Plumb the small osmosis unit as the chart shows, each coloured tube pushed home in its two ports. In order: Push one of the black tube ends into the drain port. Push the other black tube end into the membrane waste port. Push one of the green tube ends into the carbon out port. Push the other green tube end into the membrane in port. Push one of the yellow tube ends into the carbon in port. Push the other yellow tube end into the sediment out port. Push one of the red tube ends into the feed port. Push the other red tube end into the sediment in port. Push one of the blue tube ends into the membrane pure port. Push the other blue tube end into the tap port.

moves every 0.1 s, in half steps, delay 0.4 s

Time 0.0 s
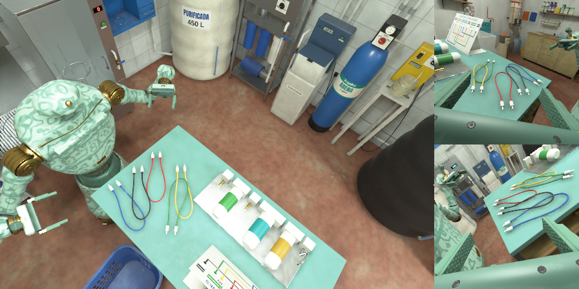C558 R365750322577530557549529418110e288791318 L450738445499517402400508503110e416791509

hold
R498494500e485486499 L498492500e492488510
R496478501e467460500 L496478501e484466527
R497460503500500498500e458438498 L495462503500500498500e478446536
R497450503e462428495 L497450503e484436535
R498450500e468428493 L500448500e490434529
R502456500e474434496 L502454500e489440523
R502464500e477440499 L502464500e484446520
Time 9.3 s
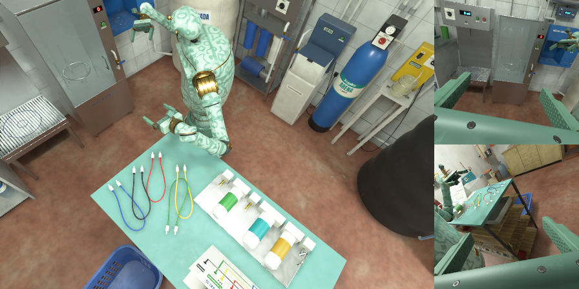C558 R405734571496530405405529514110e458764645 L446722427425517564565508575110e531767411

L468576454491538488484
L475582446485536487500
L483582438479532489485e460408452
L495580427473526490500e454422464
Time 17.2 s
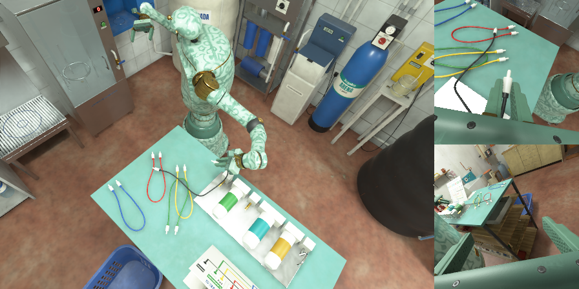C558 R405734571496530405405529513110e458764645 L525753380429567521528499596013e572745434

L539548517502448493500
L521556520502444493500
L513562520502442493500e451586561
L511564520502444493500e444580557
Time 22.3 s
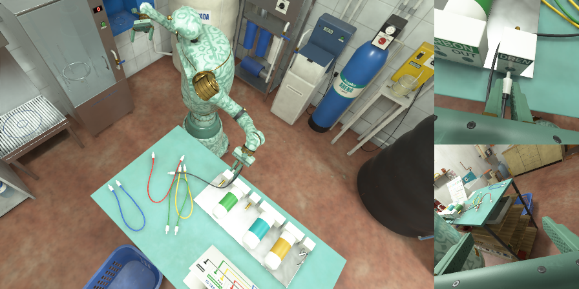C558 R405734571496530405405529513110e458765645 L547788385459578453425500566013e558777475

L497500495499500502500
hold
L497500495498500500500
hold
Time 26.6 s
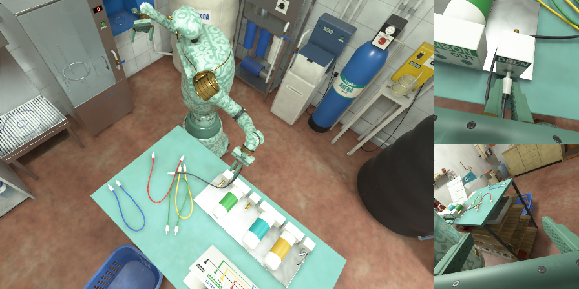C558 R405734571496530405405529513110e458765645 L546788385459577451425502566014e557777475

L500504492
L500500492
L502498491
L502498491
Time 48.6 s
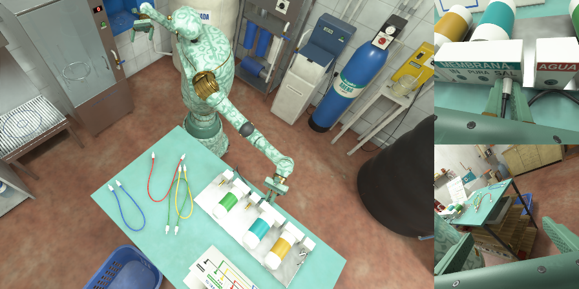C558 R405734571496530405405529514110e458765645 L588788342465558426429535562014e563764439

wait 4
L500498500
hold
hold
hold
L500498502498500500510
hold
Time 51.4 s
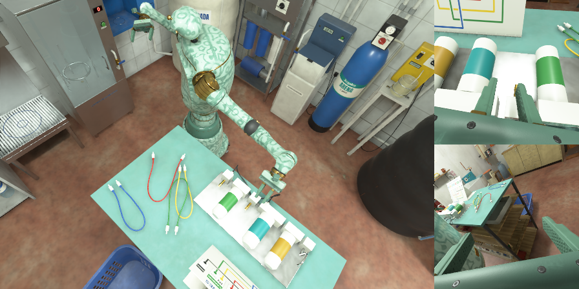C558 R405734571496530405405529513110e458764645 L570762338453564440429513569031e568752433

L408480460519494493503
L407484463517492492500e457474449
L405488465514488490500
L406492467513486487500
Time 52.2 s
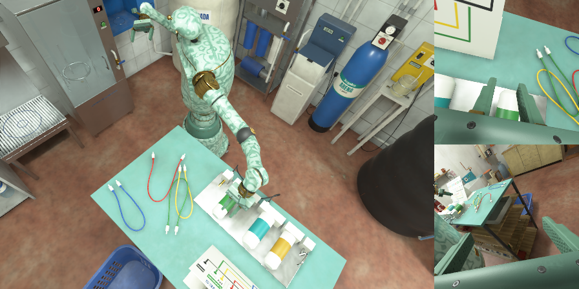C558 R405734571496530405405529513110e458764645 L530751319458581459424493565034e554736408

L411528488489482490500
L413538496485486495500
L418546503480488503500
L427556511478492511500
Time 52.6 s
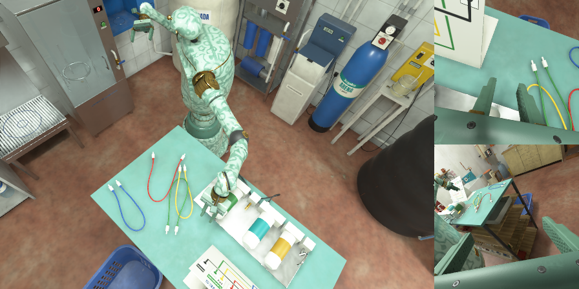C558 R405734571496530405405530513110e458764645 L512752314472587459417500556034e545731400

L433564520478498518500
L437566528478502522500
L443562528481504523500
L456554521487506522500
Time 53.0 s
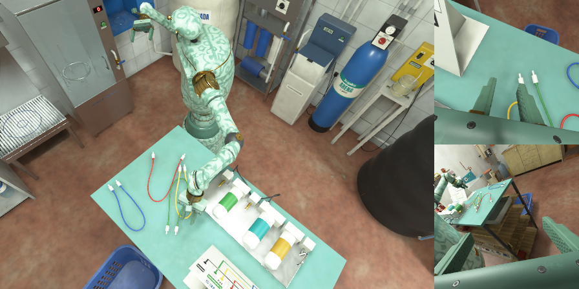C558 R405734571496530405405529513110e458764645 L490761312484583447410510543034e540732398

L470542511493506514500
L484530504498502507500
L496518499
L500508498
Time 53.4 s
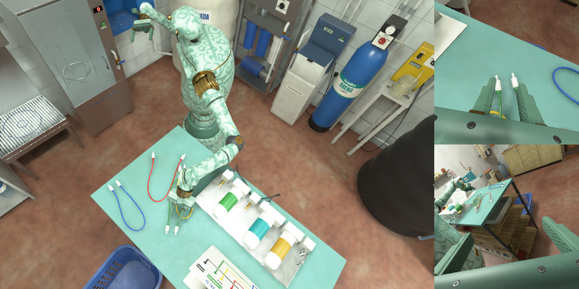C558 R405734571496530405405529513110e458764645 L476775317473571435409504542034e543743402

hold
hold
L498508490500500500503
L493518479498498500500
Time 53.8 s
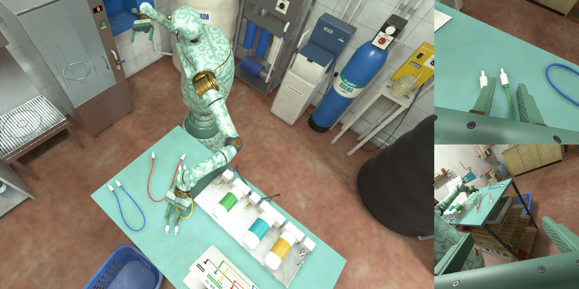C558 R405734571496530405405529513110e458764645 L471782318468567433410500543034e542748404

L490526474498496500500
L488528474500496500500
L491526481
L495524489
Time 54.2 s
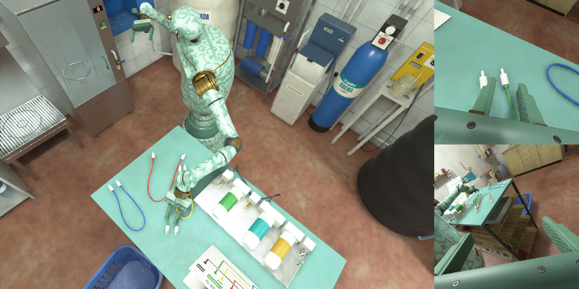C558 R405734571496530405405529513110e458764645 L471783317468567433410500543037e541748404

L498520492
L499516494
L500514498
L500510500
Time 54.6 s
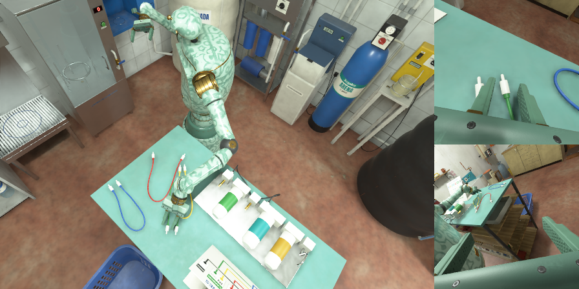C558 R405734571496530405405529513110e458764645 L469789312469567432409500541037e536748401

L500508502
L500508502
hold
hold
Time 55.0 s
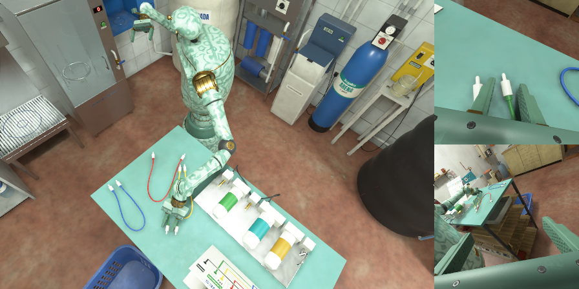C558 R405734571496530405405529513110e458764645 L468793311469567432409500541037e534750401

hold
L500506500502498500463
hold
hold
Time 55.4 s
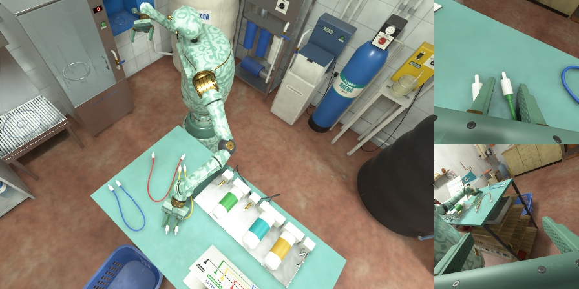C558 R405734571496530405405529513110e458764645 L468794311469566432409500542037e534750401

hold
hold
hold
L502498500
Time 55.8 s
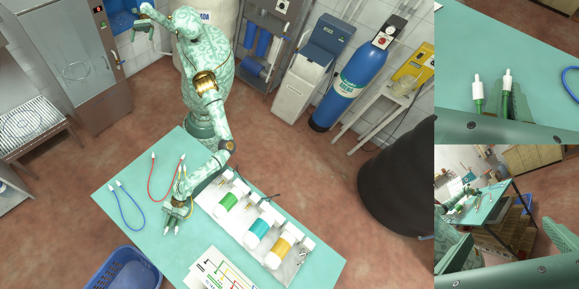C558 R405734571496530405405529513110e458764645 L468794311470567432409500541014e534750401

L502486500
L506468507502500501500
L511452520505500503500
L521442534509500502500
L530438546511500502500
L541436560509500502500
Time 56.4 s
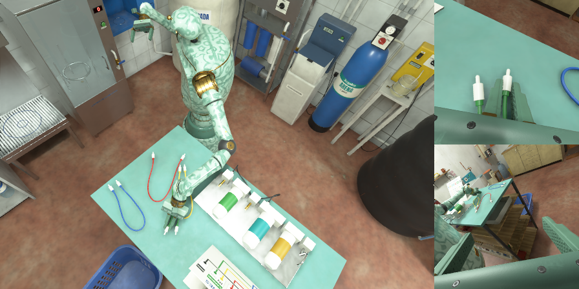C558 R405734571496530405405530514110e458764645 L468792311470567432409500541014e534750401

L551434568508500500500
L557438573
L557446575504502499500
L560452578502504500500
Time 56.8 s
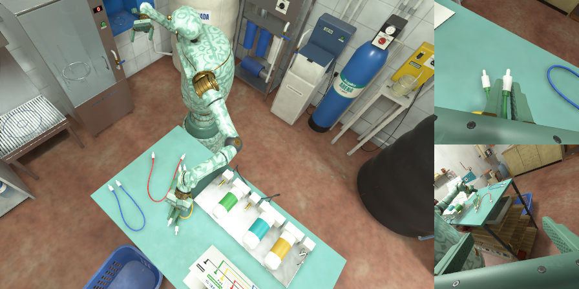C558 R405734571496530405405529513110e458764645 L474779319468570436409496540014e542747403

L561458582500504500500
L559462585498506499500
L561466584496508499500
L565472581494508501500
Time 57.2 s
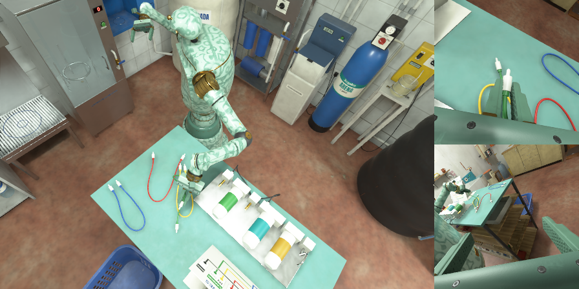C558 R405734571496530405405529513110e458764645 L486766335468572439409494541014e554747413

L568478578494508501500
L574490571496510501500
L578502561498510500500
L586514549498510500500
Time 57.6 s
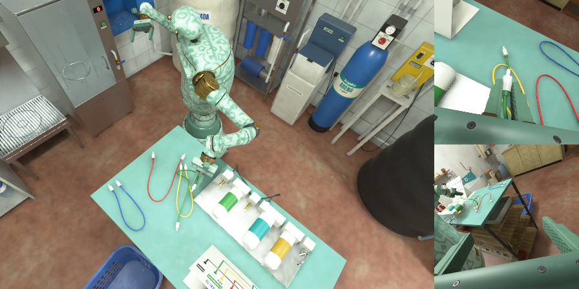C558 R405734571496530405405529513110e458764645 L499758354465570438411496545014e567749428

L593524537498510499500e505518598
L598532530498508499500e496518587
L598536524498508499500
L598540522500508498500
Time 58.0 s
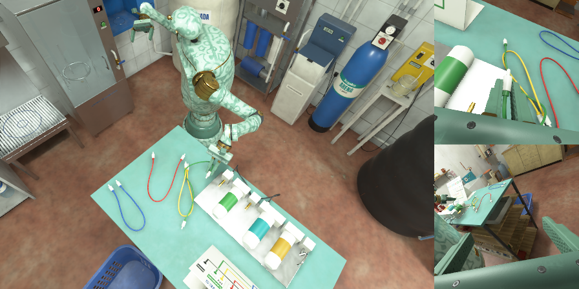C558 R405734571496530405405529513110e458764645 L514756367461568438414496550014e574753451

L597544520500510498500
L594548516501510498500
L588554514501510496500e498498519
L572560509501508496500
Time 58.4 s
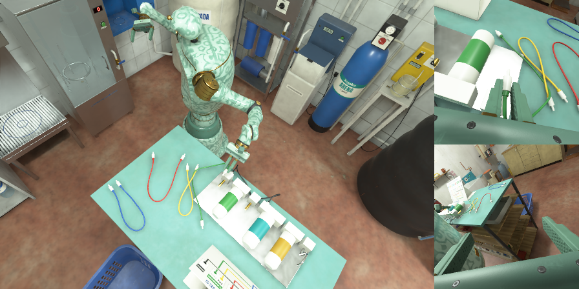C558 R405734571496530405405529513110e458765645 L537763375456567440418498557014e574757470

L554562503503506495500
L530556497503506495500
L513548493
L502534491
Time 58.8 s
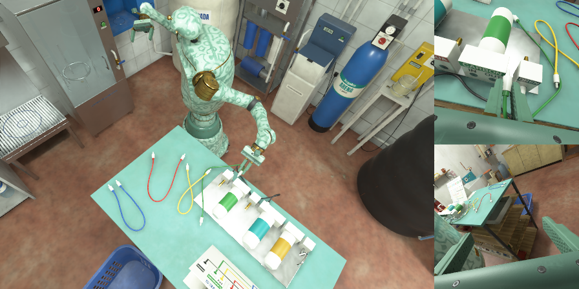C558 R405734571496530405405529513110e458765645 L557775378453568443423499563014e574756478

L496520493
hold
L498502500500502500500
hold
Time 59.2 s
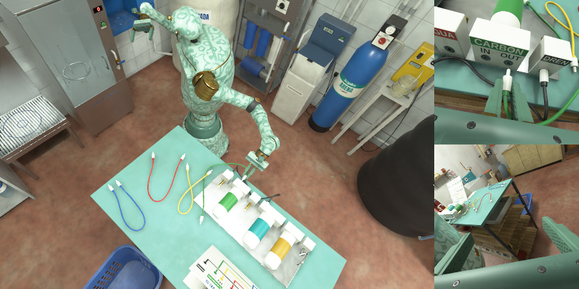C558 R405734571496530405405529513110e458765645 L562786377452569446425499566014e573757477

hold
hold
hold
hold
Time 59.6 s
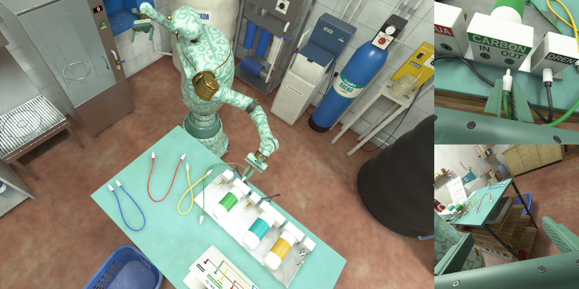C558 R405734571496530405405529513110e458765645 L562788377452569446425499567014e573758476

hold
hold
hold
hold
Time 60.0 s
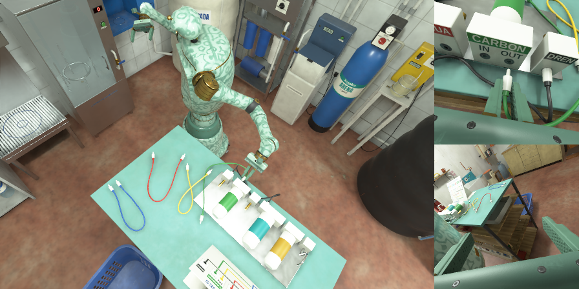C558 R405734571496530405405529513110e458765645 L562788377452569446425499567014e573758476

hold
hold
hold
hold
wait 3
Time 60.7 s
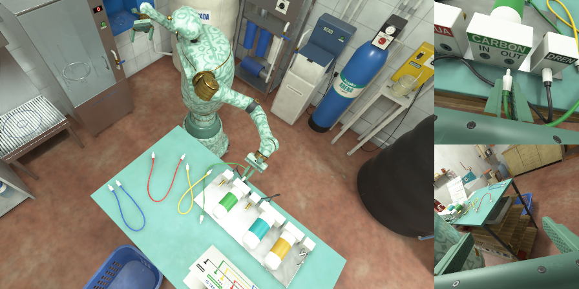C558 R405734571496530405405529513110e458765645 L562788377452569446425499567014e573758476

hold
hold
hold
hold
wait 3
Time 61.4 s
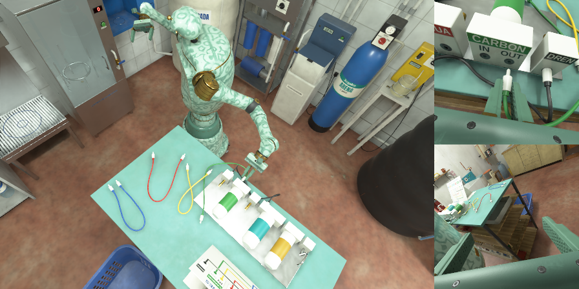C558 R405734571496530405405529513110e458765645 L562788377452569446425499567014e573758476

hold
hold
hold
hold
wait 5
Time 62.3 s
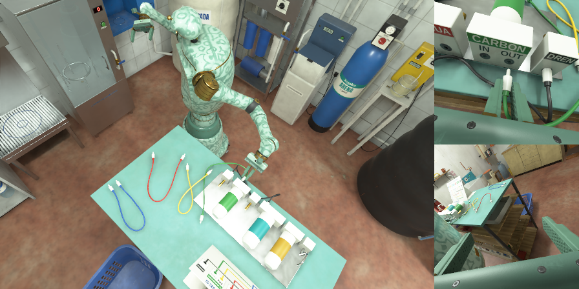C558 R405734571496530405405529513110e458765645 L562788377452569446425499567014e573758476

hold
hold
hold
hold
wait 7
